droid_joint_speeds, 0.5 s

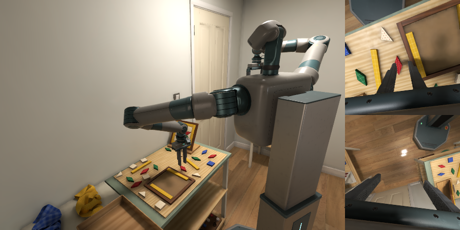R joints -26 122 39 110 120 -88 37, 489 -409 531, 0 0 -100, 0 100 0, 128. L joints 76 54 -115 125 60 -67 93, 419 278 86, 0 1 -100, -22 98 1, 34. Torso joints 841. Base. Camera -470 687 763, 88 -36 -32, -39 -92 -6

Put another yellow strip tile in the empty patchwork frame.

[0.01, 0.00, 0.00, 0.01, 0.00, 0.00, 0.01, 0.00, -0.08, -0.44, 0.05, -0.36, 0.07, 0.04, -0.06, 0.73, 0.000, 0.000, 0.000, 0.000]
